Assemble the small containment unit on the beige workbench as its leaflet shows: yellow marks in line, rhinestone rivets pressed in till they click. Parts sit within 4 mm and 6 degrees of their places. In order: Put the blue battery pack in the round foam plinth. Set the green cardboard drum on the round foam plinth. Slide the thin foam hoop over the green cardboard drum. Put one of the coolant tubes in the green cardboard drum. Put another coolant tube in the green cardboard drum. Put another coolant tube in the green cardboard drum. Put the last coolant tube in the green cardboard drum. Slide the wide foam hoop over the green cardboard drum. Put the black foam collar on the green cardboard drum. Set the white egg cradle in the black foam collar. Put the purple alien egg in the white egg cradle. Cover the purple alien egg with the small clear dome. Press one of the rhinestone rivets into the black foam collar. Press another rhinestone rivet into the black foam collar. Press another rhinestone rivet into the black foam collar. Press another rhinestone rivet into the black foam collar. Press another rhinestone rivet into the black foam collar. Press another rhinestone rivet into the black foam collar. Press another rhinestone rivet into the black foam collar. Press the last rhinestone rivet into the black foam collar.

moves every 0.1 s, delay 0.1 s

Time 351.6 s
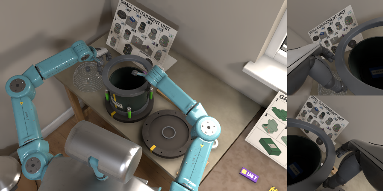C555 R510768462478597510544501590079t511500624i519594626m504594625e558736380 L454769485513599496468500405077t511499624i519406625m504406625e385727419

R499501501
hold
hold
hold
hold
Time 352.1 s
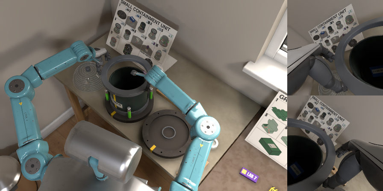C555 R510769462478597510544501590079t511500624i519594626m504594625e557736380 L454769485513599496468500405077t511499624i519406625m504406625e384727418

R497501500 L503500498
R497507499 L503506498
R497513499501500500500 L504513498
R497517500 L504517499500501499500
R497516500 L504517498
R497510499 L504511498501501499500
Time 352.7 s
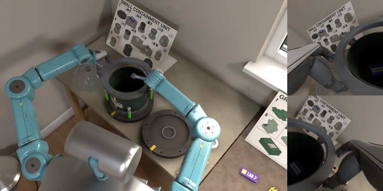C555 R510775462478597511544500590079t511500624i519594626m504594625e558740380 L454775485513599496468500405078t511499624i519406625m504406625e383729418

hold
L503500498500501500500
hold
hold
R497504501 L504504499
R498509501 L504509499
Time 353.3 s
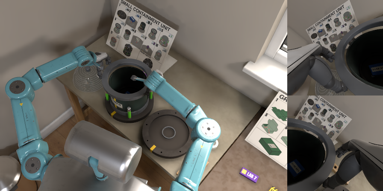C555 R510776462478597511544500590079t511500624i519594626m504594625e558741380 L454776485513599496468501405078t511499624i520406625m504406625e383730418

R498513501 L504513499
R497514501 L503515499
R497521500 L503521498
R497528500 L503528498
R497529500e500513500 L503529498e501509502
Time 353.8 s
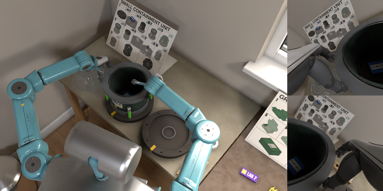C555 R510786462478597511544500590079t511500624i519594626m504594625e559746380 L454786485513599496468501405078t511499624i520406625m504406625e382734419

R497526500e500510500 L503526498e501507502
R497519500 L503519498
R497513500 L503514498
R497506500
L503502498
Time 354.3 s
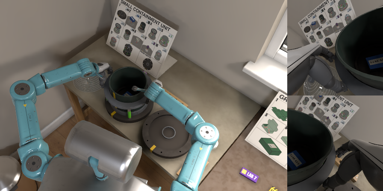C555 R510795462478597511544500590079t511500624i519594626m504594625e559750380 L454795485513599496468501405078t511499624i520406625m504406625e383737420

hold
L503501499
hold
R498501500t504500501i502500500 L501501499t504501500i502499500
R501501499t504498501i502502500m500502500 L498501500t504504500i502498500m500498500
R505501498t504495501i502504500m500504500 L495501502t504506500i501495500m500496500
R508500497t503495500i501504500m500505500 L493500503t503506500m500495500
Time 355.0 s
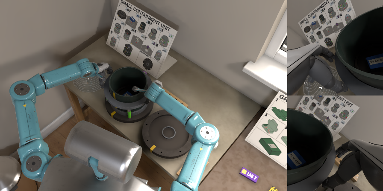C555 R511795462478597511544500590082t513499625i520596626m504595625e560751379 L454795486513599496467501406081t513501624i521405625m504405625e382738420

R509500497 L492500503i500497500
R507500497 L493500503
R506496497 L493496503
R507488497 L493489502
R512484495500499500500t500505500i500495500m500495500 L492485496t500495500i500505500m500505500
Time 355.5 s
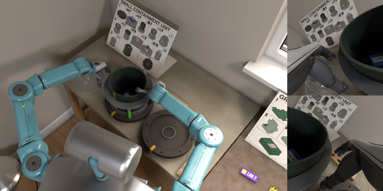C555 R515794460478597511544500590090t515494624i521599625m504599625e564750377 L450794487513599496467501406090t515506624i521401625m504401625e380737419

R520486490500497499500t500508501i500495501m500497500 L489488487t500491502i500505501m500502500
R529491484499494498500t500502500i500499500m500498500 L485492474500498500500t500497500i500501500
R538498478498491497500t500503500i500498500m500498500e534495474 L481495461499495499500t500496500i500502500m500501500e467494479
R544505474498489496500t500513501i500491501m500495500e538498467 L482497451499493499500t500487501i500508501m500505500
R547510472499488496500t500499500i500501500m500499500e537502463 L485499446499493499500t500499500i500499500m500501500
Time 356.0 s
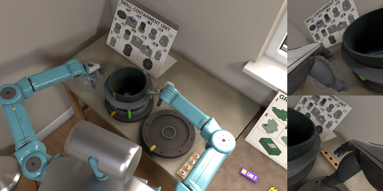C555 R529790452480598507535500594080t515500625i521595626m504595625e578748366 L442789475514599497472501404080t515499625i521405626m504404625e366735410

R546515472499487496500t500507500i500496500m500496500 L490502444499493499500t500503500i500499500m500501500
R545518473499487496500t500493499i500504499m500501500 L495505443499493500500t500508499i500497499
R544521473499488496500m500501500 L503508443499493500500
R544523474499488496500 L511510445499492499500
R541526475499488496500 L521512449499492499500e514497513
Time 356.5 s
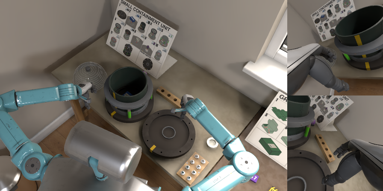C555 R553799437487599503513499599078t515501625i521594626m504594625e593752345 L439791446516599499484501401079t515500625i521406626m504406625e357738403

R538528477499488496500 L530514453499493500500e531493527
R530528482500491496500 L538515460499493500500e548494537
R520526489500494498500 L545516468498493499500e563498540
R510518495500497499500 L549517475499493499500e573502538
R504509498 L552517482499492499500e576507531
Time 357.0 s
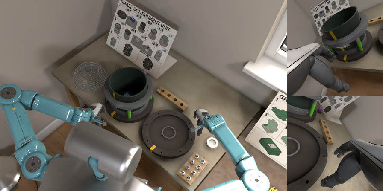C555 R568812427492600500496499600080t515500625i521594626m504594625e596755335 L457799424518598500498500400080t515501625i521406625m504406625e384736420

L554516488500492499500e574511522
R499499500 L555516492500493499500e571513512
L554517496500493499500e564515505
R500501500 L551518500500494499500e556516499
L542518503500495499500e542515497
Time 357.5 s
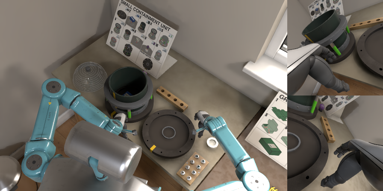C555 R568814427492600500496499600080t515500625i521594626m504594625e596755335 L485807419518598502512500401080t515501625i521406625m504406625e420743425

L530517503
L517513503500499499500
L507506502
hold
hold
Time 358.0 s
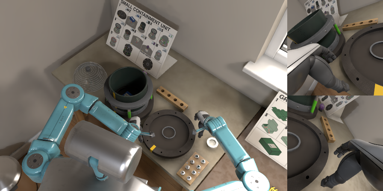C555 R568814427492600500496499600080t515500625i521594626m504594625e596755335 L497814420519598503516500401080t515501625i521406625m504406625e428747423

hold
R498509500 L501509500
R496517500 L503517500
R496521500500500499500 L504520500501500500500
R498517500 L503517500
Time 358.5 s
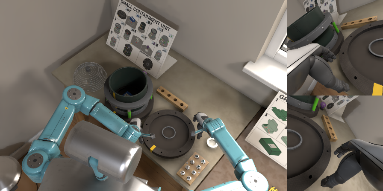C555 R567819427493600500496500600080t515500625i521594626m504594625e596758335 L498819420519598503516500401080t515501625i521406625m504406625e429751423

R496510499 L504511500
R494503499 L506504501
R492500499e500497502 L508500501e508498498
R492500499 L508500500
hold
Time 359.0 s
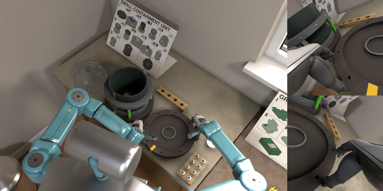C555 R565822427494600501497499600080t513500624i520595625m504594625e596758336 L501822420519598504516501401080t512501624i520406625m504406625e433752422

R495500500500499501500
Rt503500500i502499500 L503500500500500500500t505500500i502500500
Ri503499500 Li503500500
Rt504499500 Lt506499500
R496496499t505499500i504499500 L502494500t507499500
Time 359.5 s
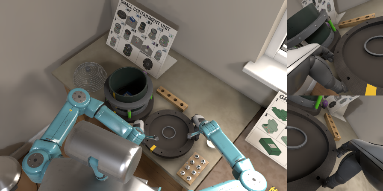C555 R565822427493600500496499600080t513499624i519595625m504594625e596758336 L501822421518598504516501401080t512501624i520406625m504406625e433753422

R496487499 L503486500i503500500
R498476496500501500500t505500500i504499500 L505475499500502499500t508500501
R501467489500503500500t505500500 L507467498500504499500i504500501e498479501
R504463481500506501500t506500500 L510462497500507499500t509500501e499475500
R507460476500508501500i504499501 L514459495500509499500e500475499
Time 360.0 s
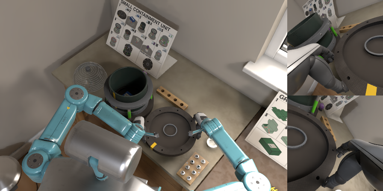C555 R567809423494600501502499600080t514499624i520595625m504594625e598753331 L502810420518598503511501401080t513501624i521405626m504406625e432745422

R508460473500508501500i504498501 L516458494500510499500t509499500i503501500e502476498
R508460471500508501500t507500500 L517458493500510499500t504498501i501501500m500501500e501476498
R508460470500508501500 L518459492499510499500t502493501i500503500m500502500e502478497
R508460471499509501500 L519459492499510499500t502489501i500505501m500504500e505479495
R508460471499509501500 L519459491500511499500t504491501e506479494
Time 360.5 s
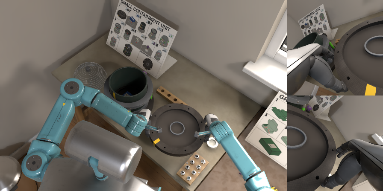C555 R573789408494600503520499598080t515499624i521594626m504594625e600746315 L509789416519598499494500400077t510498625i519405625m504407625e432733421

R508460471499509500500t506500501 L519459491500511499500m500502500e505479494
R508461471500508500500 L519460491500510499500t505496501i502505501m500499500
R507463473500508501500 L519462491500510499500t505498501
R506468477499506501500 L517467490500509499500t506499500i502503500m500498500
R504475483499504500500t505501500 L514473491500506499500
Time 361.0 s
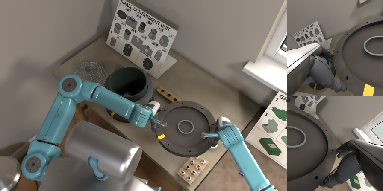C555 R579770394494600503535499594081t516498625i521594626m504594625e600743304 L517770412518598496478500402077t509498625i519404626m504408625e435724418

R501483489 L510482492t506496501i502505501
Rt505502500 L506491495t506497501
R497498499 Lt506498501i502504501
Rt504502500 Li502503500
R496499501500499501500 Li502504500
Lt506497501 B501500501
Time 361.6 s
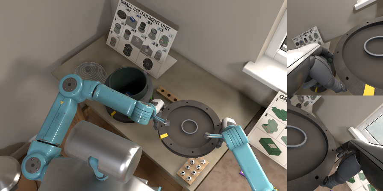C555 R580765391495600503537499593080t516499624i522594625m504594625e600742302 L519766411518598496476500403078t509499624i519405625m504407625e436722417

Ri502498500 Lt506498501i502503501 B507504509
B517510523
Lt506499501i503502501m500499500 B528518539
R495501504 Lt506497501i503503501 B538525553
Lt506494501i502505501m500501500 B544530562
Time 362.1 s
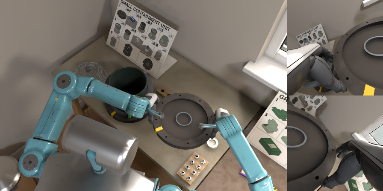C555 R573765406494600503531499595080t515499624i521594625m504594625e598742319 L510765421518598497482501402078t509499624i518405625m504407625e427722423

Rt504501501 Lt506491501i502507501m500502500 B548533567
Lt506489501i502509501m500503500 B548533568
B545531565
L503499498500501499500t506493501i502507501m500501500 B539527557
Lt506495501i502505501m500499500 B531521545
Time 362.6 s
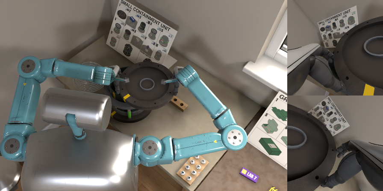C555 R530765464494600501505500600080t515499625i521594625m504594625e575742391 L465766463519598502509500400075t509497625i519405626m504409625e382722442

Rt505502500 Lt506497500i502504500m500498500 B521514530
Lt506499500i502503500 B510506514
Lt506499500m500498500
Lt506500501
Li503503501
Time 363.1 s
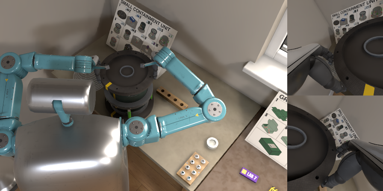C555 R515765477494600500497499600080t515499624i521595625m504594625e568742404 L451766471519598503517500401077t509499624i518405625m504407625e373722444

Lt506500501i503502501
hold
Lt506497501i502503501
Ri502497501 Lt506494501i502506501m500501500
Lt506492501m500502500
Li502507501
hold
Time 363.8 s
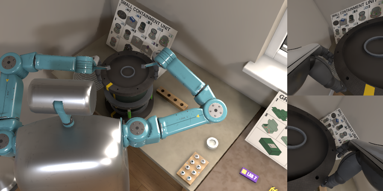C555 R515765477493600501497499600080t515499624i521594626m504594625e568742404 L451766471519598503517500401076t510498625i519405626m504409625e373722444

R496502498 L503502499t505495501i502505501
R495509498 L502508498t505497500i502504500m500499500
R494515497 L502514498t506498500
R495518497 L501517498t506499500i502504500
R495515497 L501514498t506499501i503503501m500499500
L502508498500502499500t506499501m500499500
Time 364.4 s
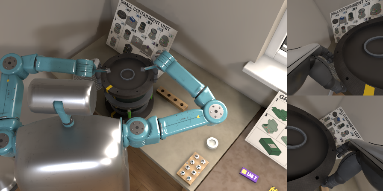C555 R514771477494600500497499600080t515499624i521594626m504594625e569744402 L450772471519598503517500401077t509499624i518405625m504408625e372726445

R496502498 Lt506499501i503502501
Lt506500500i503502500m500499500
hold
Lt505499501
R497504501i503497500 L504502499501500500500t505499501
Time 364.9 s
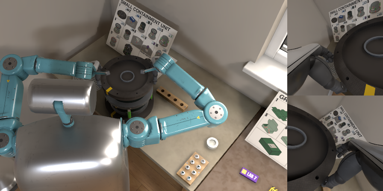C555 R514772476494600501497499600080t515499624i521594626m504594625e569744402 L450773470519598503516500401079t510500624i518405625m504407625e371726445

R498509502500498501500 L505506498501499500500
R498511501 L505508498
R497509500i503498500 L504508499500500500500
R496508499 L503508499
R496509499500499501500 L503508499i503501501
